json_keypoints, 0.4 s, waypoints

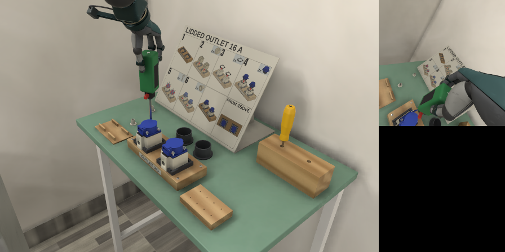R 423 -445 270, 1 2 -100, 59 -81 -1, 36, tips 15 21 124, 23 70 126, 7 73 125. Base. Camera -371 -174 608, 75 -38 -54, -44 -90 1
{"arm": {"points": [420.9, -447.6, 390.3, 406.2, -422.8, 270.5, 439.0, -468.2, 270.1], "thumb": [14.7, 20.8, 124.3], "index": [23.4, 70.4, 125.5], "middle": [6.7, 73.2, 125.0]}, "base": [0.0, 0.0, 0.000]}

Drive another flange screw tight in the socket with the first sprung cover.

{"arm": {"points": [420.6, -448.3, 384.0, 409.9, -429.4, 264.2, 434.1, -462.8, 263.8], "thumb": [18.1, 60.7, 109.3], "index": [21.7, 50.8, 119.5], "middle": [5.4, 53.5, 117.3]}}
